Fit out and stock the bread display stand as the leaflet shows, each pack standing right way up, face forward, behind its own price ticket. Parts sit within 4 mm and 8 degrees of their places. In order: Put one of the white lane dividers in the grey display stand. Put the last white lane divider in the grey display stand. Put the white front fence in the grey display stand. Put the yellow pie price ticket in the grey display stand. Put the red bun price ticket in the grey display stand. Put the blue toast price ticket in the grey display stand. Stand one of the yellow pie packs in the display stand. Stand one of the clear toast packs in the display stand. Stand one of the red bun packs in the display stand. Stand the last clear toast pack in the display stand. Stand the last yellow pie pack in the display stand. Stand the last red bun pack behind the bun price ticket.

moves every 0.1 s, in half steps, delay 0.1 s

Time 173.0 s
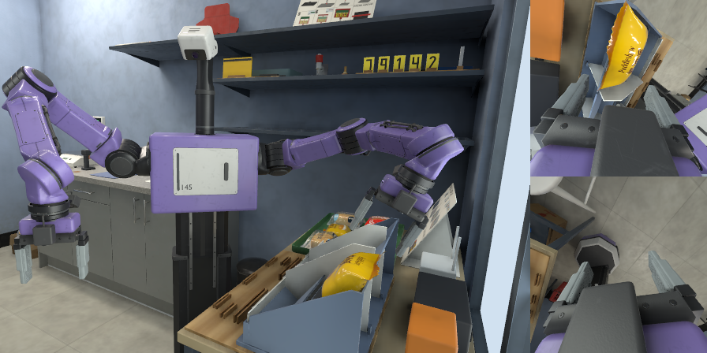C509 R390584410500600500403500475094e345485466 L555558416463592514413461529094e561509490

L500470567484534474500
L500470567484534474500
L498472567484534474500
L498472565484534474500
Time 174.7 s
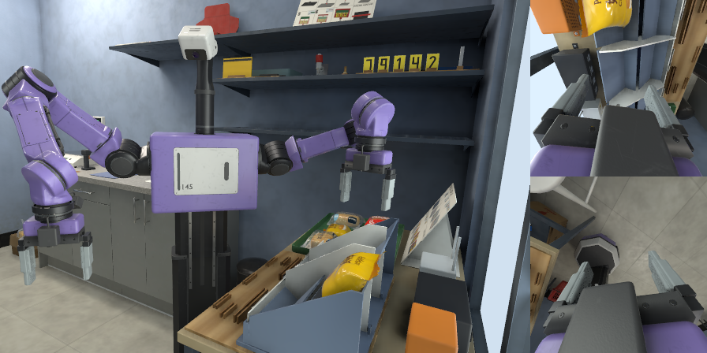C509 R393585410500600500404501472094e347485466 L557548446500600501425500566094e573506528

L497492514 B446500524
R496496506 B440500530
B439500533
L500500500 B442500535
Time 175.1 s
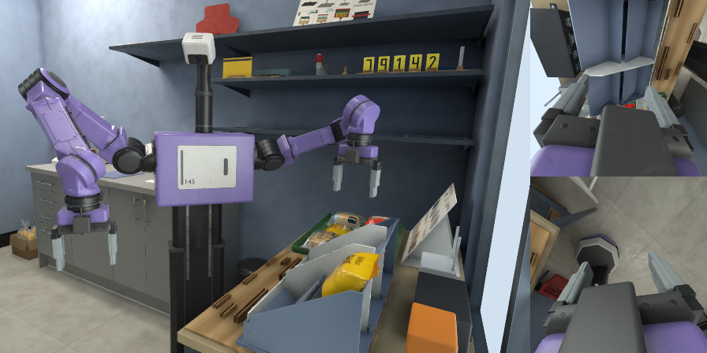C509 R398584428500600500407500463094e347485478 L558547479500600500419500559094e566506561

B447500533
B456501527
B469501519
B483501511
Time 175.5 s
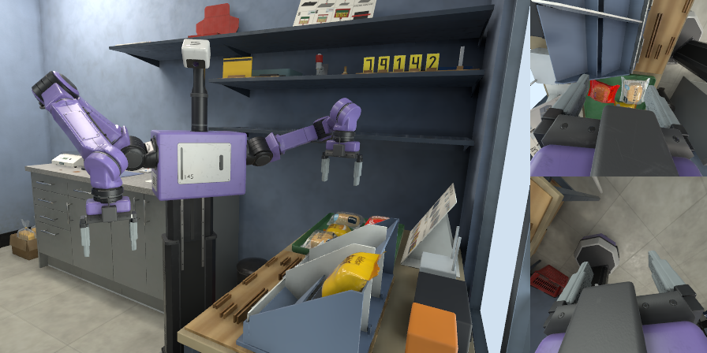C509 R402583446500600500411500454094e346485491 L556547513500600500414500551094e556506595

L501504486
R503506490
hold
hold
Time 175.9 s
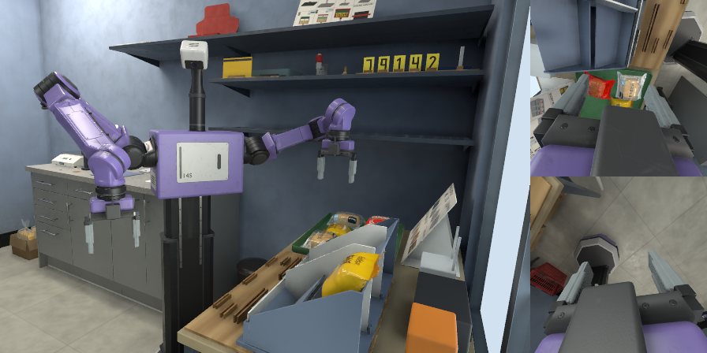C509 R402584449500600500412500453094e345485493 L555547518500600500413500550094e554506601

hold
hold
hold
hold
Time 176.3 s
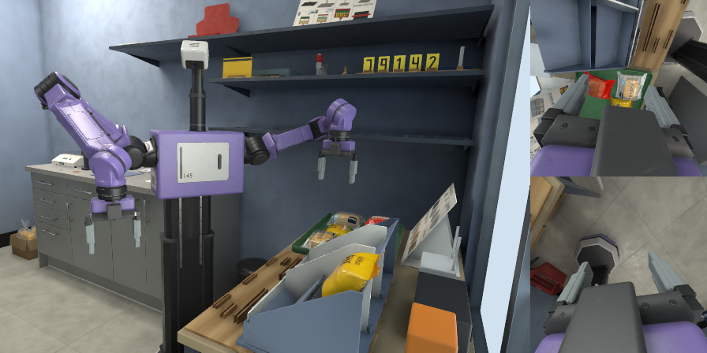C509 R402583449500600500412500453094e346485493 L555547519500600500413500549094e554506601

hold
hold
hold
hold
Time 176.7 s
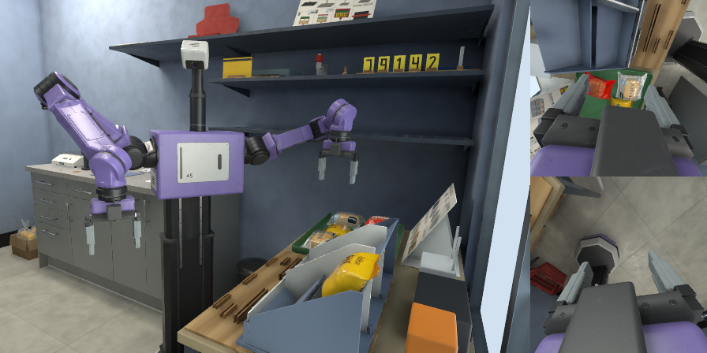C509 R403584449500600500412500452094e346485493 L556547518500600500413500549094e554506601

hold
Le504510498 B500500500
Le509524495
Le513536491
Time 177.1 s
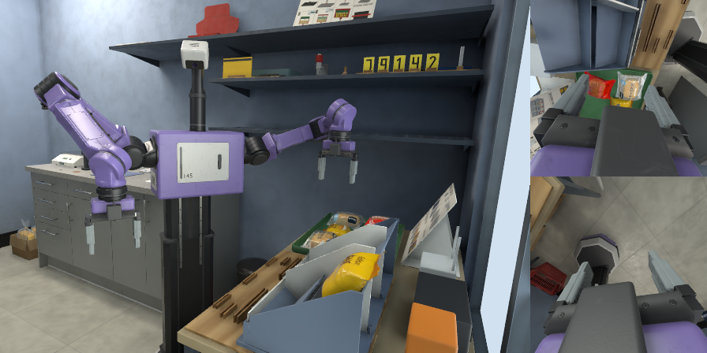C509 R403584449500600500412500452094e346485493 L555547518500600500413500549094e554506601

Le515544491
Le515548489
Le513546489
Le511544487
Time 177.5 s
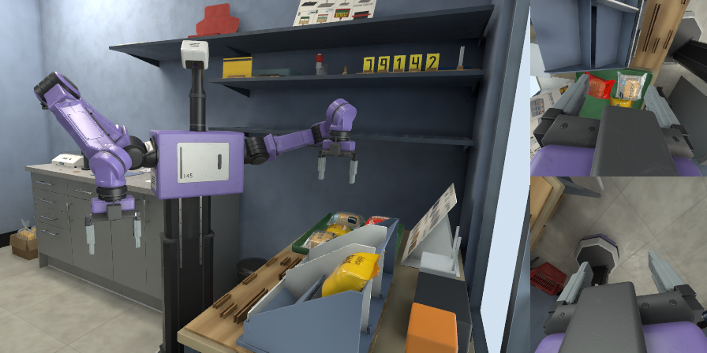C509 R403584449500600500412500452094e346485493 L555547519500600500413500549094e556512600

L500500500e509542487
Le507538487
Le507542485
Le505538486
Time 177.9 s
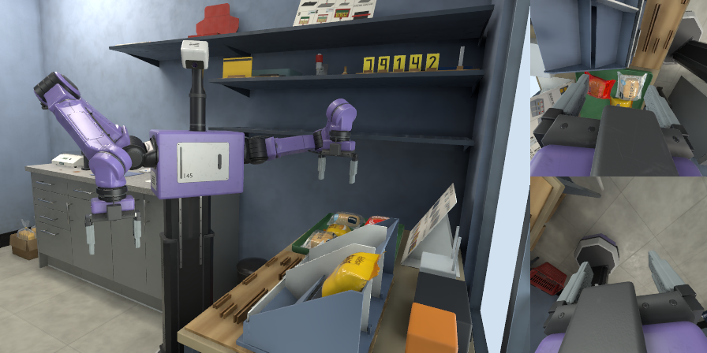C509 R403584449500600500412500452094e346485493 L555547519500600500413500549094e558519598

hold
hold
hold
hold
